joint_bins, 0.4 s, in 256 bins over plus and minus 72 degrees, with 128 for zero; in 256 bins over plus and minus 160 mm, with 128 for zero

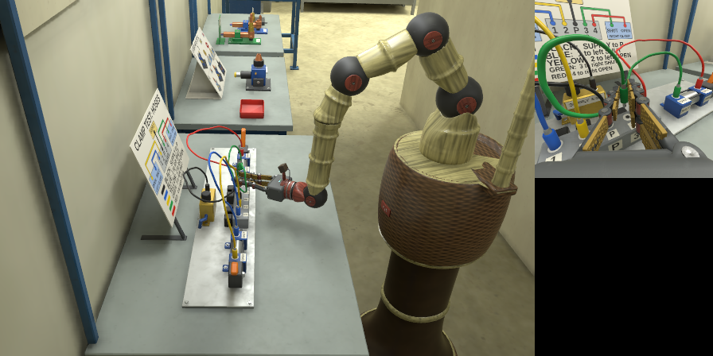R joints 12 36 75 65 -152 82 -2, 630 -262 967, 76 -65 -8, -65 -76 1, 14. Torso joints 409. Base. Camera 901 1121 1880, -22 -81 -54, -97 24 3

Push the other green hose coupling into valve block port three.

128 126 132 125 128 127 127 1 128 128 128 128
